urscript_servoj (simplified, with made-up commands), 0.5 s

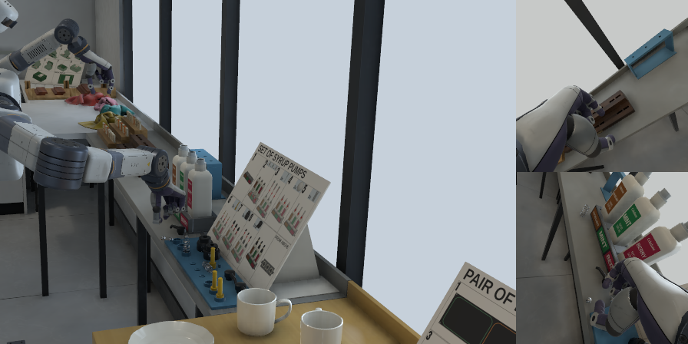R joints 75 73 -89 118 83 -43 -6, 474 -242 49, 1 0 -100, 64 77 0, 11, tips 17 28 106, 17 66 107, 6 44 74, -10 40 66, -22 39 60. L joints 116 92 -80 119 89 -88 27, 419 425 313, 1 0 -100, -100 0 -1, 23, tips 15 -21 124, 15 -73 126, 6 -43 74, -10 -40 66, -22 -39 59. Torso joints 631. Base. Camera 44 -1988 659, 36 90 -25, 93 -36 4
right: servoj([1.3117, 1.2748, -1.5561, 2.0615, 1.4549, -0.7562, -0.1108])
right: rq_move(224)
right: set_thumb([0.017, 0.028, 0.106])
right: set_index([0.017, 0.066, 0.107])
right: set_middle([0.006, 0.044, 0.074])
right: set_ring([-0.010, 0.040, 0.066])
right: set_little([-0.022, 0.039, 0.060])
left: servoj([2.0228, 1.6141, -1.4033, 2.0813, 1.5608, -1.5399, 0.4643])
left: rq_move(195)
left: set_thumb([0.015, -0.021, 0.124])
left: set_index([0.015, -0.073, 0.126])
left: set_middle([0.006, -0.043, 0.074])
left: set_ring([-0.010, -0.040, 0.066])
left: set_little([-0.022, -0.039, 0.059])
set_torso([0.631])
set_base([0.000, 0.000, 0.0000])

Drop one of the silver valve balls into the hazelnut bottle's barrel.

right: servoj([1.2865, 1.2644, -1.5662, 2.0448, 1.4340, -0.7276, -0.1123])
right: set_middle([0.006, 0.043, 0.074])
right: set_little([-0.021, 0.039, 0.060])
left: servoj([2.0218, 1.6115, -1.4033, 2.0749, 1.5675, -1.5420, 0.4643])
left: set_index([0.015, -0.074, 0.125])
left: set_middle([0.006, -0.044, 0.074])
left: set_little([-0.021, -0.039, 0.059])
